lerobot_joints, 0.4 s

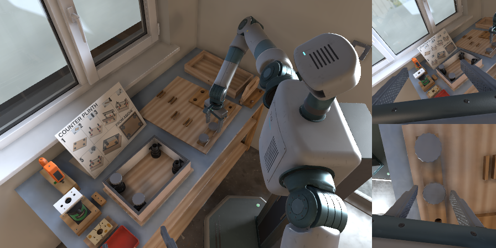R joints 31 84 -84 134 -136 59 21, 260 -427 52, 0 0 -100, 66 -75 0, 78. L joints 26 58 16 121 -69 81 -31, 506 321 546, 44 -80 -41, -90 -38 -21, 128. Torso joints 835. Base. Camera 383 482 1205, 2 -62 -78, -100 -4 0
{"right_j1.pos": 30.8, "right_j2.pos": 83.9, "right_j3.pos": -84.5, "right_j4.pos": 133.6, "right_j5.pos": -136.3, "right_j6.pos": 59.0, "right_j7.pos": 21.5, "right_grip.pos": 61, "left_j1.pos": 26.5, "left_j2.pos": 58.1, "left_j3.pos": 16.2, "left_j4.pos": 121.5, "left_j5.pos": -69.1, "left_j6.pos": 81.0, "left_j7.pos": -31.2, "left_grip.pos": 100, "t1.pos": 835.3, "forward.pos": 0.0, "left.pos": 0.0, "turn_left.pos": 0.0}

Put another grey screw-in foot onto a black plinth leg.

{"right_j1.pos": 30.8, "right_j2.pos": 83.9, "right_j3.pos": -84.4, "right_j4.pos": 133.6, "right_j5.pos": -136.0, "right_j6.pos": 59.1, "right_j7.pos": 21.3, "right_grip.pos": 34, "left_j1.pos": 26.5, "left_j2.pos": 58.1, "left_j3.pos": 16.2, "left_j4.pos": 121.5, "left_j5.pos": -69.1, "left_j6.pos": 81.0, "left_j7.pos": -31.2, "left_grip.pos": 100, "t1.pos": 835.3, "forward.pos": 0.0, "left.pos": 0.0, "turn_left.pos": 0.0}
